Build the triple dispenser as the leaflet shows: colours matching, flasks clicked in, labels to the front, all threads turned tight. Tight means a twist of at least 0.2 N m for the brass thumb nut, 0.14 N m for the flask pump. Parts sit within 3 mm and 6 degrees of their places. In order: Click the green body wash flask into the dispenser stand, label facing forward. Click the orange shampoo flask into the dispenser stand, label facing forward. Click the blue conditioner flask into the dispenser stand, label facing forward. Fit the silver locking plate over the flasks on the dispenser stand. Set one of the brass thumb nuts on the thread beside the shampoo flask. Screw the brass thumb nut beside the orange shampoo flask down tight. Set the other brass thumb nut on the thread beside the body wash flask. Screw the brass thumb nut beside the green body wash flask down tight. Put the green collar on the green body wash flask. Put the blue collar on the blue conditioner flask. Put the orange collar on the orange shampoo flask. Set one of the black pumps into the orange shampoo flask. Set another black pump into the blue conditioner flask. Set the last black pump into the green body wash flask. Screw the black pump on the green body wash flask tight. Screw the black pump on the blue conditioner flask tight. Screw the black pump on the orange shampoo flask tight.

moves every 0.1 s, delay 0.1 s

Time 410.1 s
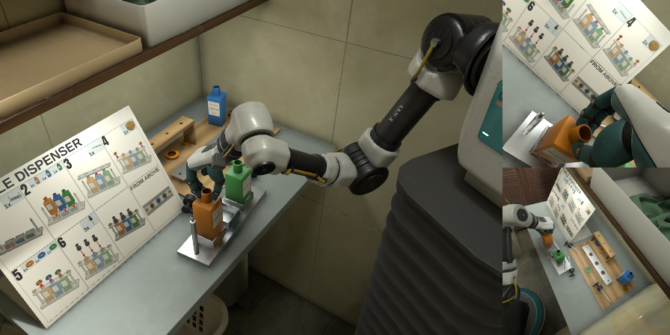C539 R478662428500600497410502543016t515529624i523562625m506558625r490543556l478541551e565655440

hold
hold
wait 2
R501499499
R501501499
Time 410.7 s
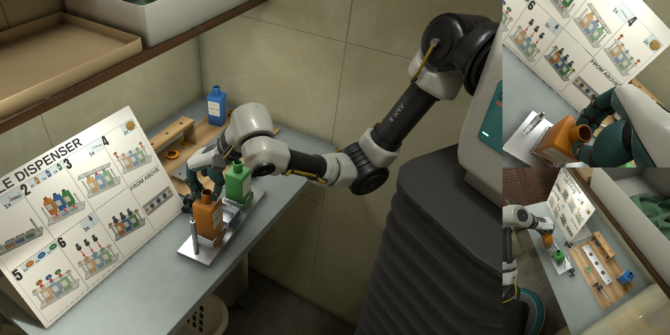C539 R478663428500600496410502543016t515529624i523562625m506558625r490543556l478541551e566655440

R501503499
R501503499
R501503499
R501504499
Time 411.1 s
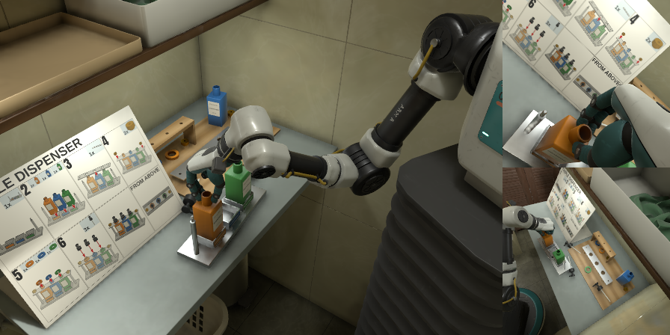C539 R478664428500600497410502543016t515529624i523562625m506558625r490543556l478541551e566655440

R501504499
R501504499
R501504499
R501506500t501512497i499493498
